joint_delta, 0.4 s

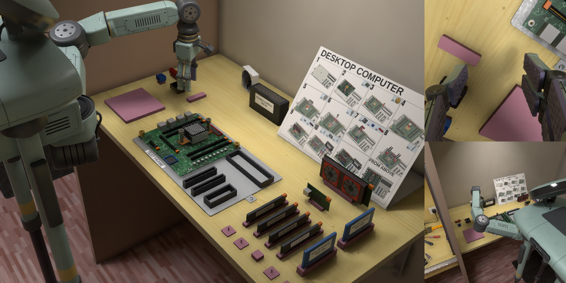R joints -71 108 84 90 72 97 38, 713 214 955, -1 0 -100, -85 -52 1, 63. Torso joints 619. Base. Camera -71 -976 1761, 48 65 -60, 80 -59 0

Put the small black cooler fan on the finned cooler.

R511508556374501484238500 B500500500
